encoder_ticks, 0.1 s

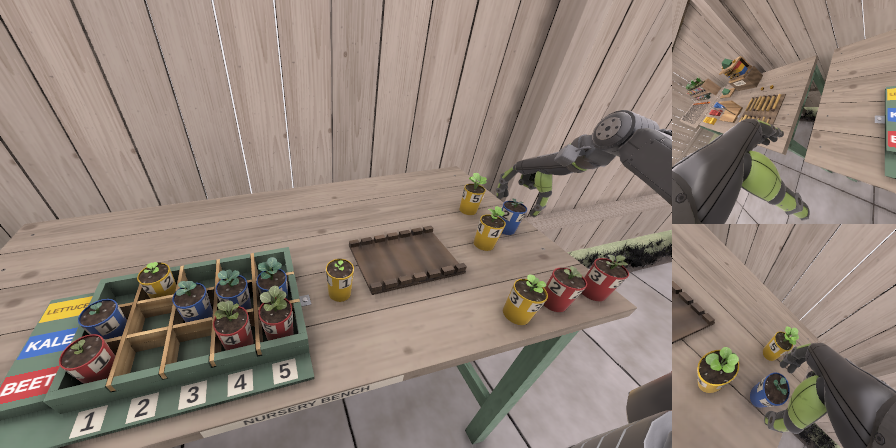R joints 97 85 -89 60 105 -63 -30, 446 -660 905, 1 1 -100, 100 2 1, 68, tips 15 5 124, 24 88 126, 6 88 125, -10 40 66, -22 39 60. L joints 126 92 -87 121 75 -105 55, 350 459 1039, 1 -1 -100, -82 -58 0, 96, tips 15 12 123, 21 -106 124, 4 -106 125, -13 -107 122, -28 -104 102. Torso joints 304. Base. Head -25 38. Camera 98 -37 1286, 72 -33 -61, -42 -91 0
3146,3020,1031,2732,3242,1332,1710,68,15,5,124,24,88,126,6,88,125,-10,40,66,-22,39,60,3480,3096,1054,3423,2905,854,2678,96,15,12,123,21,-106,124,4,-106,125,-13,-107,122,-28,-104,102,304,0,0,2048,1767,2477

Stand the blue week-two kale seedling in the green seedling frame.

3120,3024,1022,2738,3263,1364,1701,68,15,5,124,24,88,125,6,88,125,-10,40,67,-20,39,60,3480,3096,1054,3424,2905,854,2678,96,15,12,123,21,-106,124,4,-106,125,-13,-107,122,-28,-104,102,304,0,0,2048,1767,2477
